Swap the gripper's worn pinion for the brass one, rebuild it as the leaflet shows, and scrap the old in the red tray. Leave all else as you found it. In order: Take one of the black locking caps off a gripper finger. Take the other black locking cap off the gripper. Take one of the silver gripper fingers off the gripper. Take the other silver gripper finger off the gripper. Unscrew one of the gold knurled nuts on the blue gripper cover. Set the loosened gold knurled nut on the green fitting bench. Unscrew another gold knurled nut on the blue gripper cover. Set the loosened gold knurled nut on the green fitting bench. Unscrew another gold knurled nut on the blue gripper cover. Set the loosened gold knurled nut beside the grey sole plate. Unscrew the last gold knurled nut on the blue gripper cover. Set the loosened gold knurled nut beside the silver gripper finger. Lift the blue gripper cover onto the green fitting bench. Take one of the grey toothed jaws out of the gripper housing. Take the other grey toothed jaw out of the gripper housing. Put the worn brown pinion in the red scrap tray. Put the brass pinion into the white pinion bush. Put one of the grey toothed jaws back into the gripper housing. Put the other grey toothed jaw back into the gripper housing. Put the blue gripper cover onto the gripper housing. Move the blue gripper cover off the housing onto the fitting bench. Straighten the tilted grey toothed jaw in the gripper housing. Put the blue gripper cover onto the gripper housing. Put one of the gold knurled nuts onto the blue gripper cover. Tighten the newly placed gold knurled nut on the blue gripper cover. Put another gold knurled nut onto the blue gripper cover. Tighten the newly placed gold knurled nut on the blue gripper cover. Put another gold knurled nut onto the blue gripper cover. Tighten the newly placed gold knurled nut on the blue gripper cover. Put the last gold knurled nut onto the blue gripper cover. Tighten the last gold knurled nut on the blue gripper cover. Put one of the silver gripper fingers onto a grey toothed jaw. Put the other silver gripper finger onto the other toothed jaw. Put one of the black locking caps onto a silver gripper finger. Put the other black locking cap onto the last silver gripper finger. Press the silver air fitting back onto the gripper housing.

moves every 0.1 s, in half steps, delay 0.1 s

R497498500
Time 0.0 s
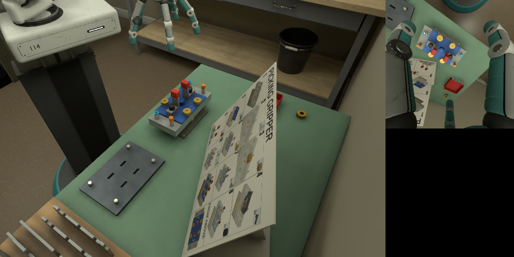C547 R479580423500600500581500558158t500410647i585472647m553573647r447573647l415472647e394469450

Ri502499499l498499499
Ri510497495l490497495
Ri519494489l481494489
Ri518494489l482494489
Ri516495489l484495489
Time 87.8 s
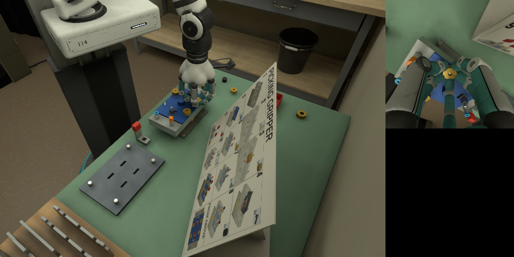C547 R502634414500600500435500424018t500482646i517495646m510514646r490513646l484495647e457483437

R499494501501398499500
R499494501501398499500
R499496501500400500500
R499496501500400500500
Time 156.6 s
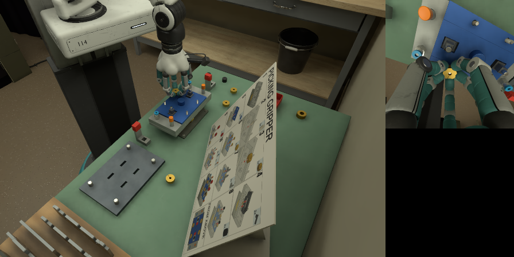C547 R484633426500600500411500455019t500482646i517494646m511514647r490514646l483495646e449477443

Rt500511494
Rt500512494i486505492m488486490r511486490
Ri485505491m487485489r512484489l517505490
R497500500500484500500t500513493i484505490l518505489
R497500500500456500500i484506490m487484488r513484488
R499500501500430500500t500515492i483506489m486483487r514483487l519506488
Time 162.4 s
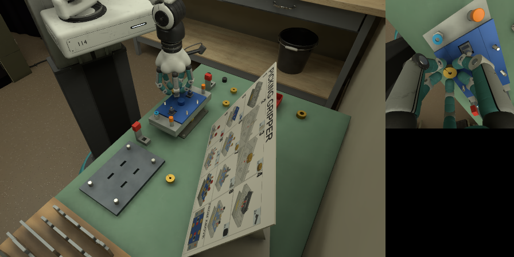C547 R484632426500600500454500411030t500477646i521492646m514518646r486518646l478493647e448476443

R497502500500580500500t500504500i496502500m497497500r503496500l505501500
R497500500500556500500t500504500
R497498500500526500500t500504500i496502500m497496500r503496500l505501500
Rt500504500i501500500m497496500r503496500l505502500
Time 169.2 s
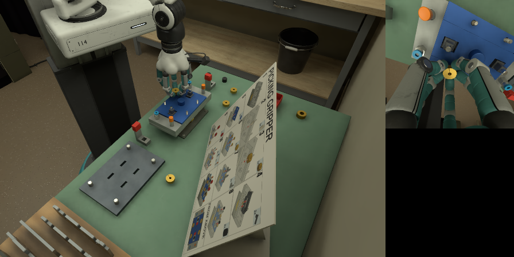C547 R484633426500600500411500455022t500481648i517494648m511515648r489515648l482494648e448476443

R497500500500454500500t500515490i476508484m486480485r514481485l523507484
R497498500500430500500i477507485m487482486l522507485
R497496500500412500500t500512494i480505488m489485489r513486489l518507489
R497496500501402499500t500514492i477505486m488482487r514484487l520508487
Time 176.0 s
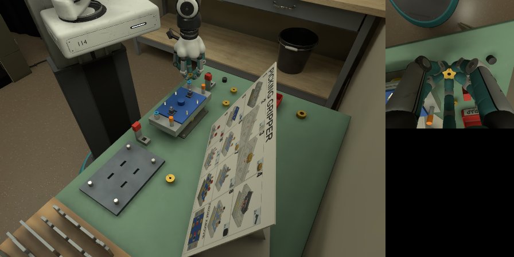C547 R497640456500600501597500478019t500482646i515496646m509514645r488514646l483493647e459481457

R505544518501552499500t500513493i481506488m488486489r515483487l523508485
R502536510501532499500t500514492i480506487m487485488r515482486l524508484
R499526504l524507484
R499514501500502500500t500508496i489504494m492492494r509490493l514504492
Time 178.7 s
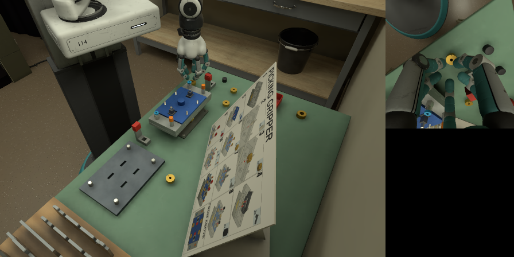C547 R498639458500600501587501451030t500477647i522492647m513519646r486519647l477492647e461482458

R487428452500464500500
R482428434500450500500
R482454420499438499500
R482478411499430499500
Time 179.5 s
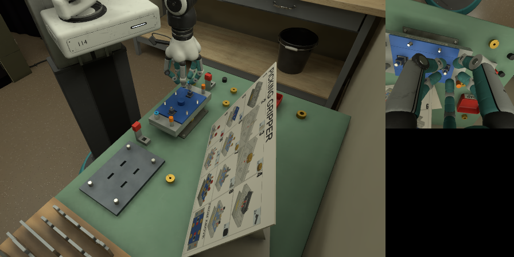C547 R492624428500600501596500528030t500477647i522492647m513519646r486519647l477492647e444474447

R485506440497450500500
R490504458497468500500
R494502478497482500500
hold
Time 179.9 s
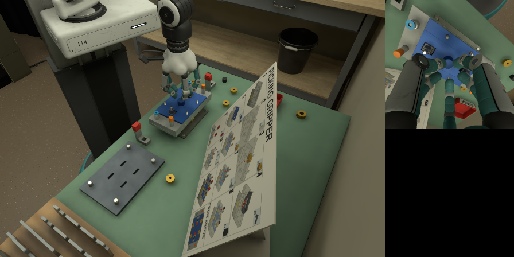C547 R489626414500600500578500562030t500477647i522492647m513519646r486519647l477492647e444475441

R497500500
R497500500500500500500
hold
R497498500
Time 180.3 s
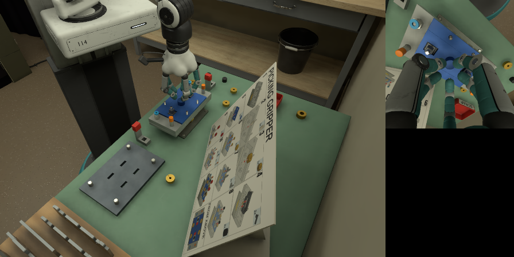C547 R489626413500600500577500563030t500477647i522492647m513519646r486519647l477492647e445476440

R497502500
R496510502
R497522500
R497532500
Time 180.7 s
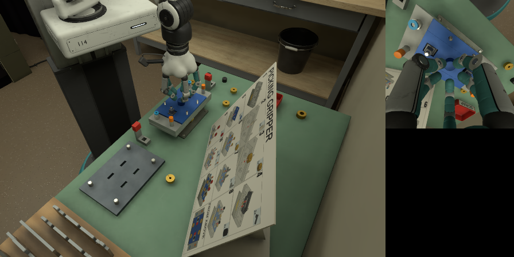C547 R489627414500600500577500563030t500477647i522492647m513519646r486519647l477492647e446476440

R497532500
R497524500m501501501l501500500
R497512500t500504500i496502500m498498501r502497500l504501500
Rt500505500i495502500m498497500r503496500l505502500
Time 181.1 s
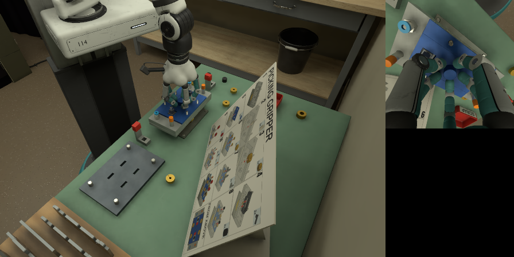C547 R489634413500600500577500563030t500477647i522492647m514519647r486519647l478492647e451479436

Rt500505500m497496500l505502500
Rt500505500i495502500m497495500r503496500l505502500
Rt500505500i499500500m497496500r503496500l505502500
Rt500501499i499501499m499499499r501499499l501501499
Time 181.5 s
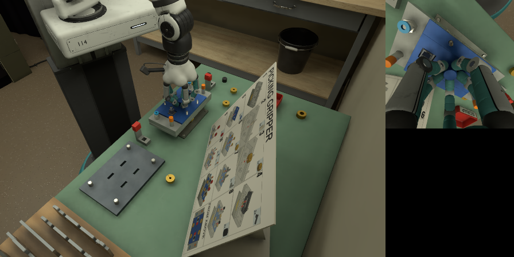C547 R489634413500600500577500563021t500482647i518494647m511516647r489515647l483494647e451480436

Rt500507496i490503494m494492494r506492494l509503494
Rt500512492i481506489m489485489r511485489l517506489
Rt500516491i477507486m486481486r514481486l522507486
hold
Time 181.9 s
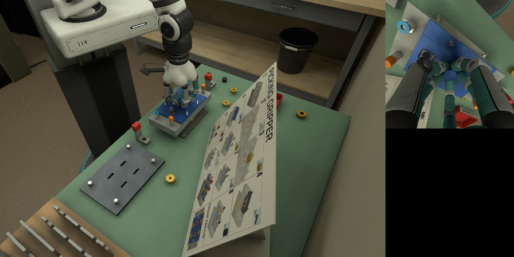C547 R489634413500600500577500563018t500484646i516494646m510514646r490514646l485495646e451480436

Ri479507487
Rm487482487l520507487
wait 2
R497490500
R497480500
R497476500
R497474500
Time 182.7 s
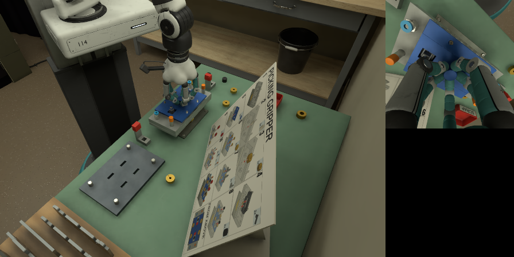C547 R489632413500600500577500563018t500484646i516494646m510514646r490514646l485495646e450479437

R497472500
R497470497
R492466479
R489460454
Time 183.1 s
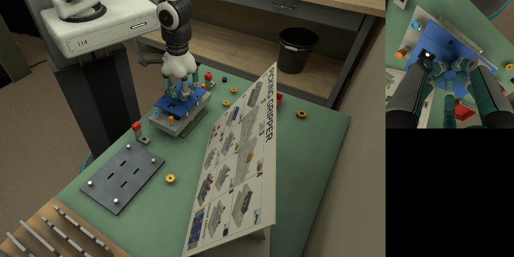C547 R489626413500600500577500563018t500484646i516494646m510514646r490514646l485495646e445476440

R482460420
R477468396
R475480386
R477490393
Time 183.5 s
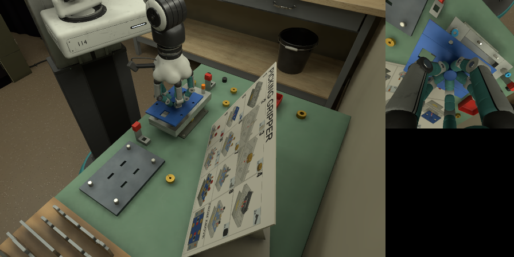C547 R486619397500600500577500563018t500484646i516494646m510514646r490514646l485495646e440475436

R485494442
hold
R490500466
R482508411
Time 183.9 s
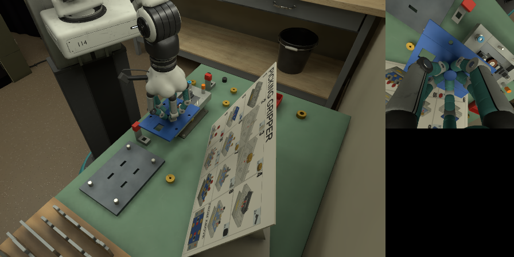C547 R483618382500600500577500563018t500484646i516494646m510514646r490514646l485495646e439477431

R475518383
R474526382
R475536392
R476548397
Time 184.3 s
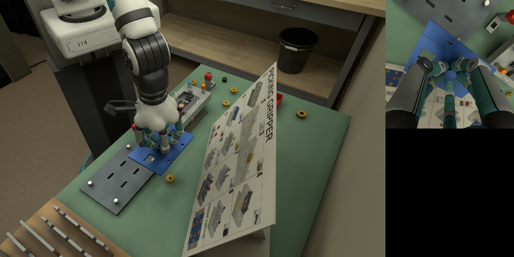C547 R479623357500600501577500563018t500484646i516494646m510514646r490514646l485495646e441484417

R477558402i479508487m488481487r514483487
R479564406
R482558420
R485548434
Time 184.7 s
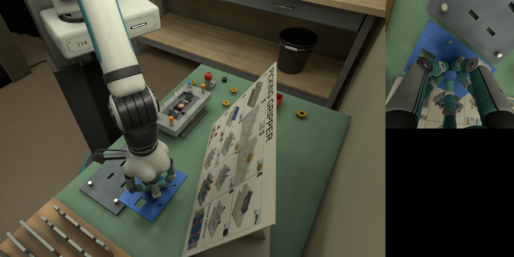C547 R474637335500600501577500563018t500484646i516494646m511514646r490514646l485495646e443498400

R490532452
R493518472
R497506489
hold
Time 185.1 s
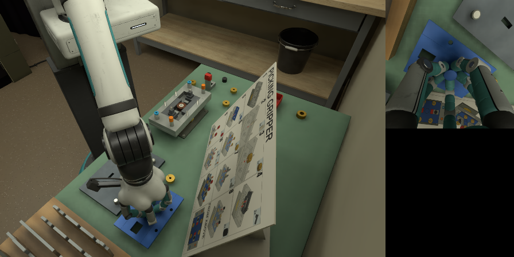C547 R472644326500600500577500563018t500484646i516494646m511514646r490514646l485495646e443508391

hold
hold
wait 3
R500496503
hold
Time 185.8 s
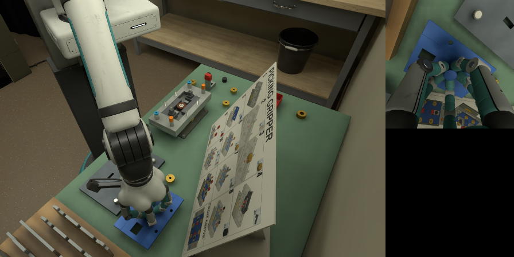C547 R472644326500600500577500563018t500484646i516494646m511514646r490514646l485495646e443508391

hold
hold
R499510499501502501500
R499522499503502500500
R497524500503502500500t500515491i479509486m487482486l519506488
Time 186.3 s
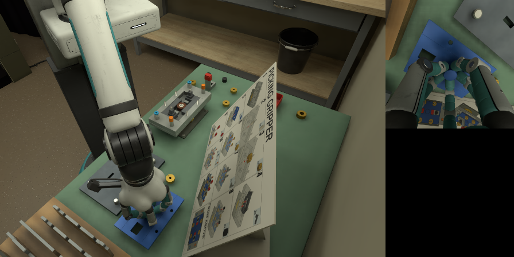C547 R473645326499600500578500563018t500484646i516494646m511514646r490514646l485495646e444509391

R497516500t500511493i484507490m490486490r510486490l515505491
R497508503t500504498i494502497m496495497r504495497l505502497
Rt500499500i500499500m501500500r500501500l499500500
Ri501500500
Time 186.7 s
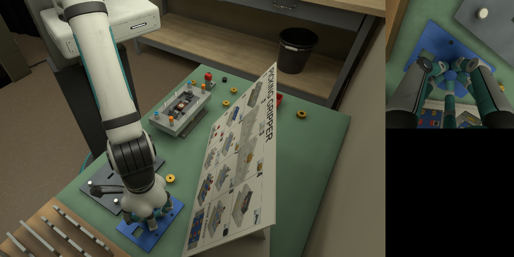C547 R472649326499600502578499562018t500483646i517494646m511515646r490514646l484495646e444512389

Rt500499500i501500500m501500500r500501500
Rm500500499l500500499
Rt500497499i502499499m502502499r499502499l498499499
Rt500496499i504499499m502503499r498504499l496499499
Rm502503500l496499500
Rt500498501m501501501r498502501
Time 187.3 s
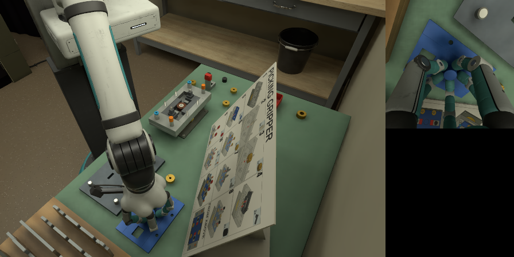C547 R472649326499600502578500562025t500480646i520493646m513517646r488517646l482494645e444512389

Rt500499501i501500501m500501501
Rt500499501l499500501
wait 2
R500486500
R500472506500498500500t500502500i498501500m499498500r501499500l501500500
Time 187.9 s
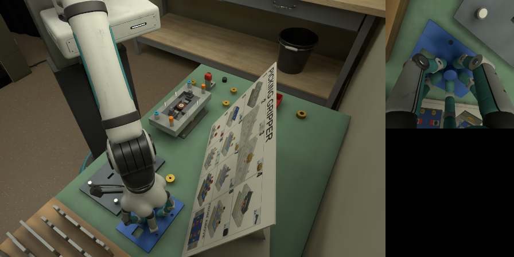C547 R472649326499600502578500562030t500477646i522493647m514519647r487519647l478493646e444512389

R505458532500494500500t500503499i496501498m497496498r502496498l504501498
R513450562500490500500t500509496i487504494m492489494r508489494l512504494
R520442584500484500500t500501500i499500500m499499500r501499500l501501500
R523440598500482500500t500504499i495502498m497496498r503496498l505501498
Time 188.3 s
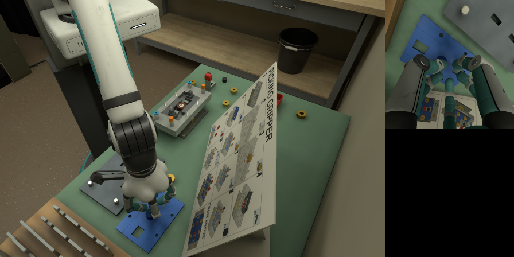C547 R474641333499600501576500566022t500481645i518494645m511515645r489515645l482494645e444504395

R523440601500482500500t500496502i505498503m503504503r497504503l495498503
R520450584501484499500
R502494510501498499500i504499502
R481540433503512500500t500499501
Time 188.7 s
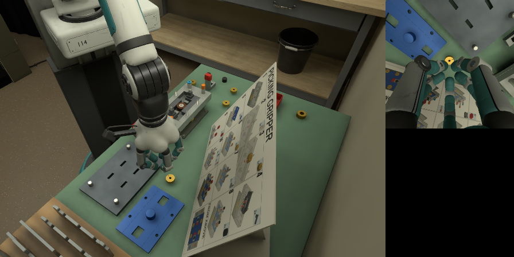C547 R479628353500600500566500575021t500481646i517494646m511515646r489515645l482494645e444489410

R471560396503518500500
R473556400500518500500
R484528450
R497496506499500499500
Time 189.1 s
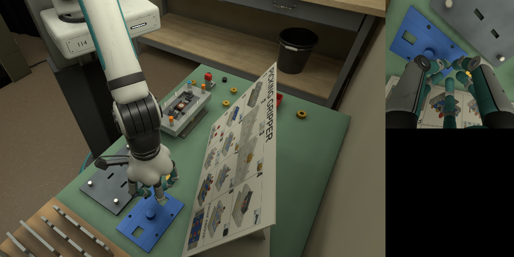C547 R475639335499600502574499567024t500479647i519494646m512516646r488516646l481493646e444502397

R512464558497490500500
R523448593499484501500
R526442607500480500500
R527446608501480499500
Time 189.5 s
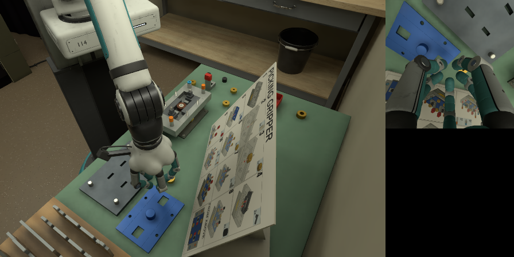C547 R477634345499600501570500571024t500479647i519494646m512516646r488516646l481493646e444495404

R526452610501480499500
R526458612500478500500
R528474617500478500500
R528490619501478499500
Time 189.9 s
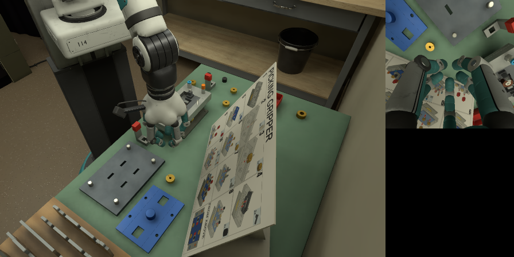C547 R483623369500600500558500582024t500479647i519494646m512516646r488516646l481493646e443482421

R528502619503478500500
R528506619503478500500
R528510619501478499500
R525510617501478499500
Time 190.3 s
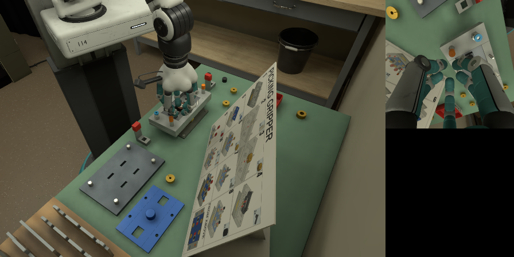C547 R489623393499600500545500589024t500479647i519494646m512516646r488516646l481493646e444477434

R523508604501482499500
R520508587501484499500
R513506562501488499500
R507502537501494499500
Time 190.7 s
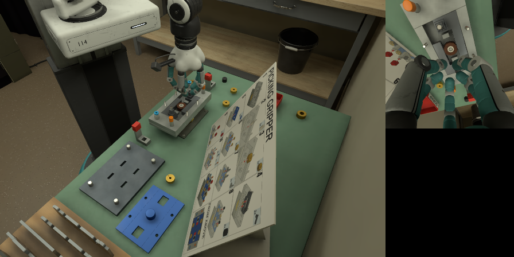C547 R495625419500600499529501596024t500479647i519494646m512516646r488516646l481493646e447476443

R503500517
hold
hold
R497500500500498500500
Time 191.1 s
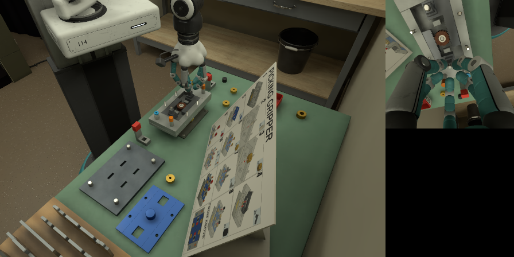C547 R496626424500600500527500596024t500480647i519494646m512516646r488516646l481493646e448476445

hold
R497498500
hold
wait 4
R496510499
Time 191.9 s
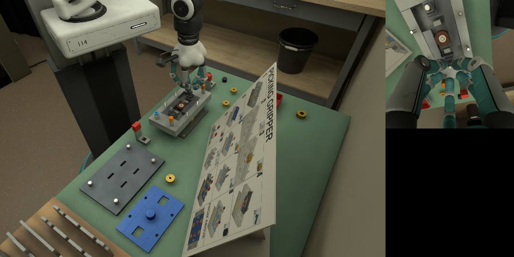C547 R496626424500600500526500597024t500479647i519494646m512516646r488516646l481493646e448476445

R496522499500498500500
R497526500
R497526500
R497522500
